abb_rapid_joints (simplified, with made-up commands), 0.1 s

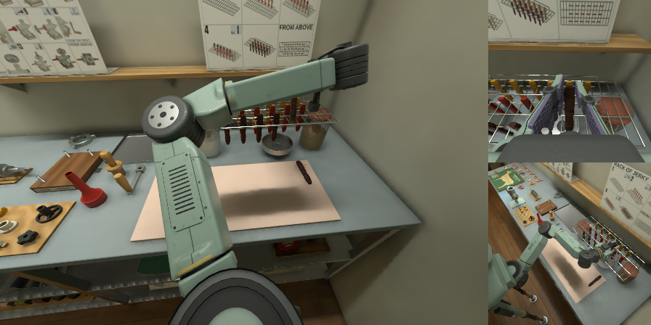R joints -23 111 70 106 131 95 100, 801 -251 294, 92 0 -40, 1 -100 1, 19. Torso joints 562. Base. Head -6 43. Camera 238 -9 476, 73 -8 -68, -11 -99 0
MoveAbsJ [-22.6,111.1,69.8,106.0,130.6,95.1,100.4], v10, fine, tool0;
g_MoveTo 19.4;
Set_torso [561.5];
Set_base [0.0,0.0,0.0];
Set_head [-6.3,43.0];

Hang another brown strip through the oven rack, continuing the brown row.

MoveAbsJ [-24.3,109.7,75.5,115.7,139.4,95.9,91.9], v400, fine, tool0;
g_MoveTo 10.6;
Set_base [-0.1,0.1,0.0];
